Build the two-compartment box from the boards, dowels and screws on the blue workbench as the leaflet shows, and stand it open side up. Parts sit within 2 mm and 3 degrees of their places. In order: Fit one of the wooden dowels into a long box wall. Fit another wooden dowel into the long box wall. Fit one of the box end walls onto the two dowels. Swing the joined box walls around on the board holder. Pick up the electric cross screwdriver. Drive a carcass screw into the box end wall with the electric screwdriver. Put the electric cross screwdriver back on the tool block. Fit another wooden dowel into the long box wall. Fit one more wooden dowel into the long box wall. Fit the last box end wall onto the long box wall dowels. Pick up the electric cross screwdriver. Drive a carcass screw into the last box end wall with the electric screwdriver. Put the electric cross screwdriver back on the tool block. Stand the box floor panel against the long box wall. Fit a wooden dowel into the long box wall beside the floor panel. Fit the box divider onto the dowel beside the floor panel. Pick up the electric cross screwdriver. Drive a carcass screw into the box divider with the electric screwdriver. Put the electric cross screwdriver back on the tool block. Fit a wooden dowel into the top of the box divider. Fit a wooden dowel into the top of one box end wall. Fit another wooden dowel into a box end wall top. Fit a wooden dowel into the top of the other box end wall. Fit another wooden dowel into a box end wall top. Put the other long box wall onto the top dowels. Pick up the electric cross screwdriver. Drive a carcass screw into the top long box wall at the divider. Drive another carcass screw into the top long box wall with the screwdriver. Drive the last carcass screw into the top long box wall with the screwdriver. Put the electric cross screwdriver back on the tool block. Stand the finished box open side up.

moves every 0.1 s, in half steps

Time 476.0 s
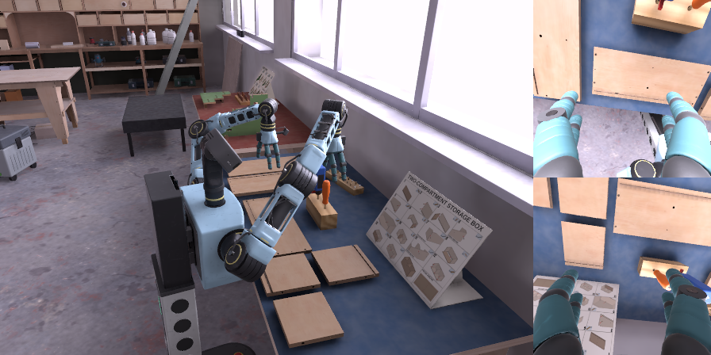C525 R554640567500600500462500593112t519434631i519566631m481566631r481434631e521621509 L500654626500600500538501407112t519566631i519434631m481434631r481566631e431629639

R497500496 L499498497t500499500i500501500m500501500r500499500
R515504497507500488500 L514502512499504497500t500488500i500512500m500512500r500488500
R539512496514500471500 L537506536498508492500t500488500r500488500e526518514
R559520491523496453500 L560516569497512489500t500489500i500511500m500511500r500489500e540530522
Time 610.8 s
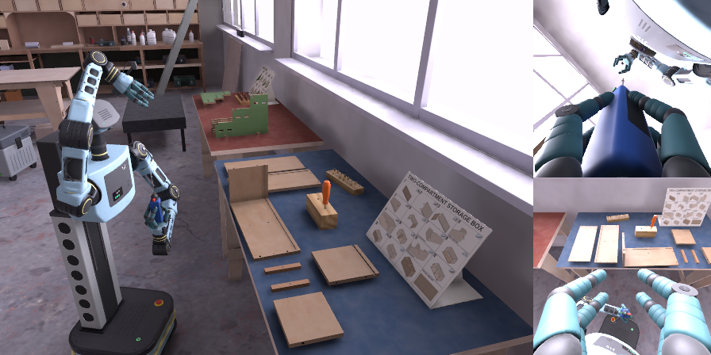C525 R383590625572567520527500404040t518472631i519528631m481528631r481472631e343601555 L378706620502400501440498420016t520515628i519483629m481484630r481516630e373727688

Li504551444m504550444r504450442
Li504551444m504550444r504450442
R498504499 L498502499i504551444m504550444r504450442
R498510499e501512498 L498510499i504551444m504550444r504450442e500512500
R498520499e501522498 L498520499i504551444m504550444r504450442e500522500
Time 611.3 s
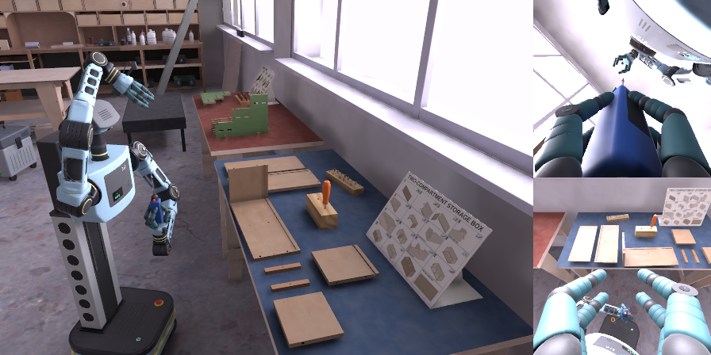C525 R384591625572567520527500404040t518472631i519528631m481528631r481472631e343601554 L378707620502400501440498420016t520515628i519483629m481484630r481516630e373727688

R496532498e500534500 L497530501i505551444m504550444r504450442e502534501
R496542500e500544500 L497540501i505551444m504550444r504450442e502544501
R496552500e501552498 L497550501i505551444m504550444r504450442e500552500
R497562501e503556495 L498560499i505551444m504550444r504450442e497556496
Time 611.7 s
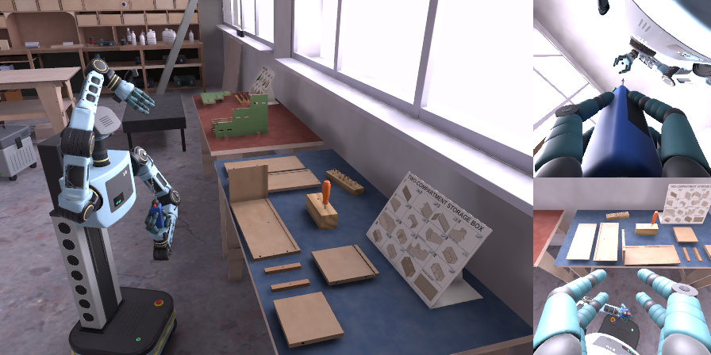C525 R383597625572567520527500404040t518472631i519528631m481528631r481472631e343607554 L378713620502400501440498420016t520515628i519483629m481484630r481516630e373734688

R497564501e504556493 L498562499i505551444m504550444r504450442e498556495
R497560501e503556495 L498558499i505551444m504550444r504450442e499554497
R497558501e502556496 L498556499i505551444m504550444r504450442e499554497
R497554501e501554498 L498552499i505551444m504550444r504450442e500554500
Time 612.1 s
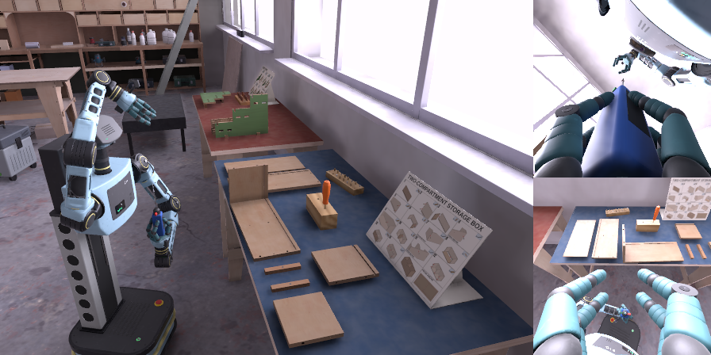C525 R383608625572567520527500404040t518472631i519528631m481528631r481472631e343617554 L378724620502400501440498420016t520515628i519483629m481484630r481516630e373743687

R498554499e501554498 L497552501i505551444m504550444r504450442e500554500
R498554499e501554498 L497552501i505551444m504550444r504450442e500554500
R496554498e501554498 L497550501i505551444m504550444r504450442e500554500
R496552500e500554500 L498550499i505551444m504550444r504450442e502554501
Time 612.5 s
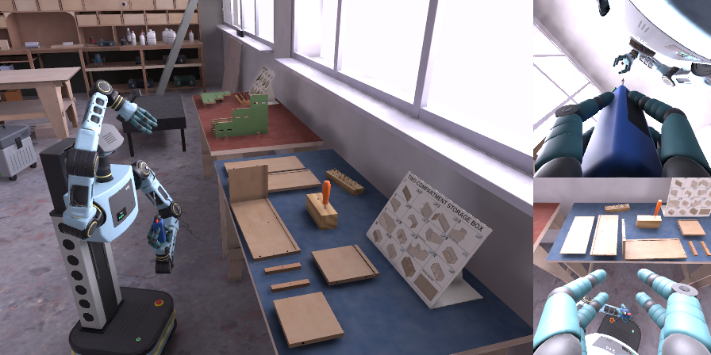C525 R383617625572567520527500404040t518472631i519528631m481528631r481472631e343625553 L378733620502400501440498420016t520515628i519483629m481484630r481516630e373752687

R496554500e500554500 L498552499i505551444m504550444r504450442e500554500
R497552501e500554500 L498552499i505551444m504550444r504450442e500554500
R497552501e500554500 L500550500i505551444m504550444r504450442e500554500
R498550499e500554500 L500548500i505551444m504550444r504450442e502552501
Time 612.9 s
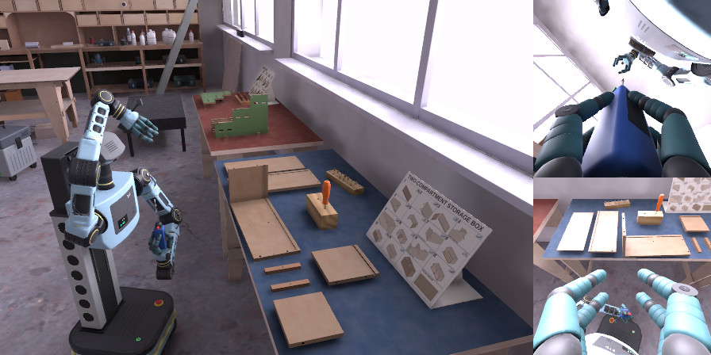C525 R383626625572567520527500404040t518472631i519528631m481528631r481472631e343634553 L378742620502400501440498420016t520515628i519483629m481484630r481516630e373760687

R498554499e501554498 L499552502i505551444m504550444r504450442e500554500
R498554499e501554498 L497552501i505551444m504550444r504450442e500554500
R497552501e500554500 L497550501i505551444m504550444r504450442e500554500
R497550501e499554502 L498548499i505551444m504550444r504450442e502552501
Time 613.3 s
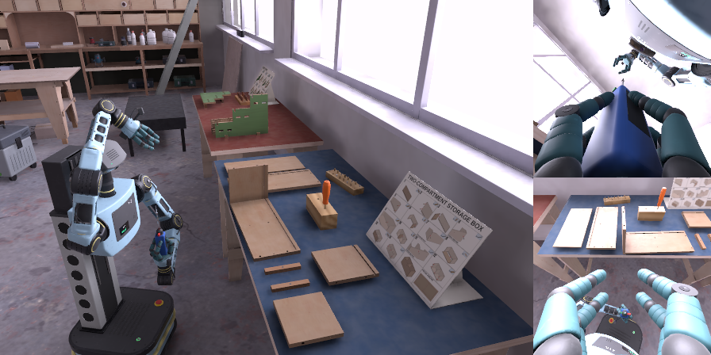C525 R383634625572567520527500404040t518472631i519528631m481528631r481472631e343643553 L378750620502400501440498420016t520515628i519483629m481484630r481516630e373769687

R497552501e500554500 L498550499i505551444m504550444r504450442e502554501
R497554501e501556498 L498552499i505551444m504550444r504450442e500554500
R498554499e501556498 L498552499i505551444m504550444r504450442e500554500
R498554499e501554498 L498552499i505551444m504550444r504450442e500554500
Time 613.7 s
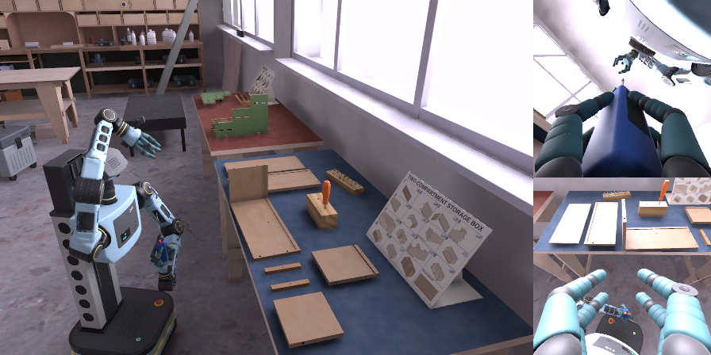C525 R383642625572567520527500404040t518472631i519528631m481528631r481472631e343652553 L378758620502400501440498420016t520515628i519483629m481484630r481516630e373778687

R497552501e500554500 L500550500i505551444m504550444r504450442e502554501
R497552501e500554500 L500550500i505551444m504550444r504450442e502554501
R497554501e500554500 L499552502i505551444m504550444r504450442e502554501
R497554501e501554498 L497552501i505551444m504550444r504450442e500554500
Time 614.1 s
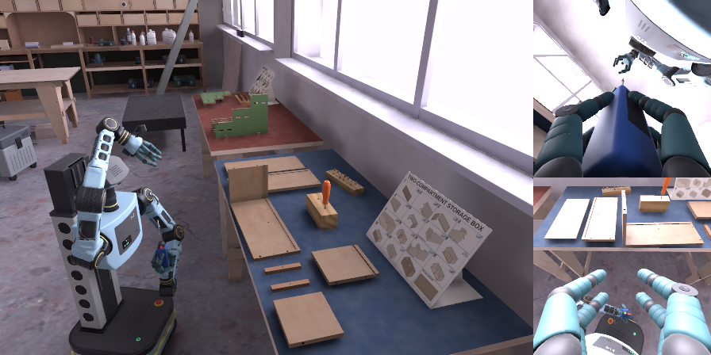C525 R383652625572567520527500404040t518472631i519528631m481528631r481472631e343660553 L378768620502400501440498420016t520515628i519483629m481484630r481516630e373787687

R496552498e500554500 L497550501i505551444m504550444r504450442e500554500
R496550498e499554502 L498548499i505551444m504550444r504450442e502554501
R498544499e499554506 L498544499i505551444m504550444r504450442e503554504
R497538501e498550508 L500536500i505551444m504550444r504450442e504548505
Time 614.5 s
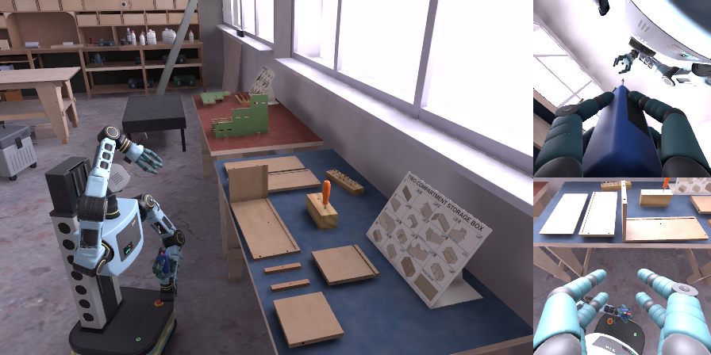C525 R383660624572567520527500404040t518472631i519528631m481528631r481472631e343669554 L378776620502400501440498420016t520515628i519483629m481484630r481516630e373796688

R497528501e499538506 L500526500i505551444m504550444r504450442e503536504
R497518501e499522502 L500514500i505551444m504550444r504450442e502522501
Li505551444m504550444r504450442
Li505551444m504550444r504450442
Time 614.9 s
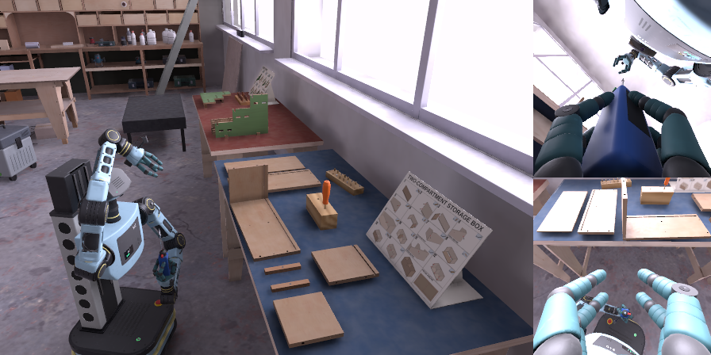C525 R383663625572567520527500404040t518472631i519528631m481528631r481472631e343674555 L378779620502400501440498420016t520515628i519483629m481484630r481516630e373800688

L497500501i505551444m504550444r504450442
Li505551444m504550444r504450442
Li505551445m504550444r504450442
Li505551445m504550444r504450442
Li505551444m504550444r504450442 B501500500
Li505551444m504550444r504450442 B506503500
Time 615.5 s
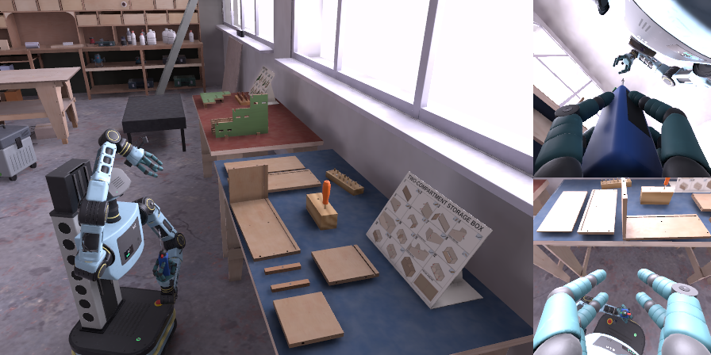C525 R383663625572567520527500404040t518472631i519528631m481528631r481472631e343674555 L378779620502400501440498420016t520515628i519483629m481484630r481516630e373800688

Li505551445m504550444r504450442 B516507501
Li505551445m504550444r504450442 B528511501
Li505551445m504550444r504450442 B539515501
Li505551445m504550444r504450442 B548519501
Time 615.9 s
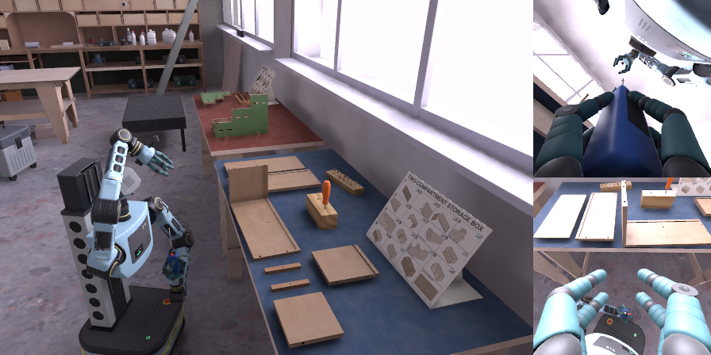C525 R397663628572567520527500404040t518472631i519528631m481528631r481472631e354674557 L391779623502400501440498420016t520515628i519483629m481484630r481516630e384800691

Li505551445m504550444r504450442 B555522502
Li505551445m504550444r504450442 B560524502
Li505551445m504550444r504450442 B562525502
Li505551445m504550444r504450442 B563526502
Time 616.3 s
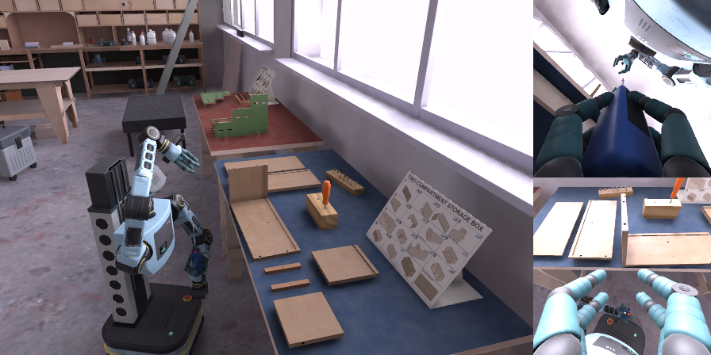C525 R423663634571567520527500404040t518472631i519528631m481528631r481472631e380674563 L418779630502400501441498420016t520515628i519483629m481484630r481516630e409800697

Li505551445m504550444r504450442 B562525502
Li505551445m504550444r504450442 B559523502
Li505551445m504550444r504450442 B553521501
Li505551445m504550444r504450442 B545518501
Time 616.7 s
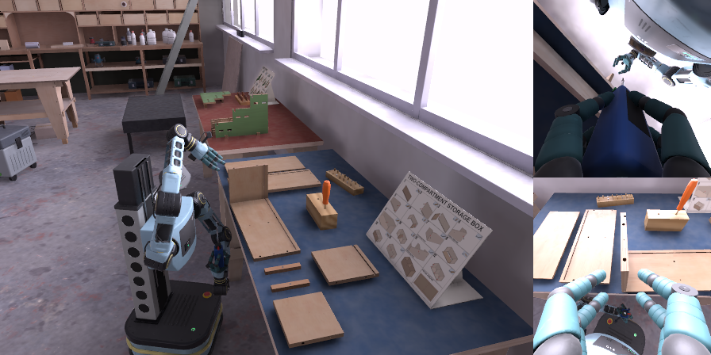C525 R448663641571567521528500404040t518472631i519528631m481528631r481472631e406674570 L442779636502400501441498419016t520515628i519483630m481484630r481516630e434800704

Li505551445m504550444r504450442 B535514501
R494498499 Li505551445m504550444r504450442 B525510501
Li505551445m504550444r504450442 B514506500
Li505551445m504550444r504450442
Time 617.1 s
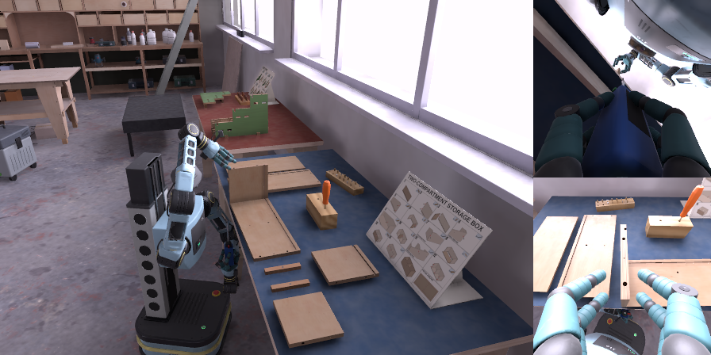C525 R458663644571567521528500404040t518472631i519528631m481528631r481472631e418674573 L452779639502400501441498419016t520515628i519483630m481484630r481516630e446800707

Li505551445m504550444r504450442
Li505551445m504550444r504450442
Li505551445m504550444r504450442
Li505551445m504550444r504450442
